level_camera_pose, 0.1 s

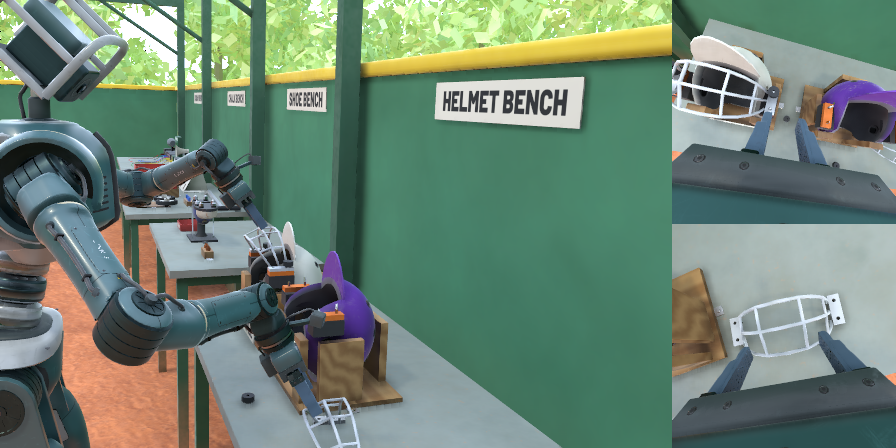R -31 528 1142, 47 88 10, 20 1 -98, 92. L -182 298 1647, 55 81 20, 34 0 -94, 34. Base. Camera 640, 1 18 98, 100 -3 0
R492632536547588510520501402092 L454575662555581520534500406034 B500500500

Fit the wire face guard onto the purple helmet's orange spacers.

R494637536547588510519501402092
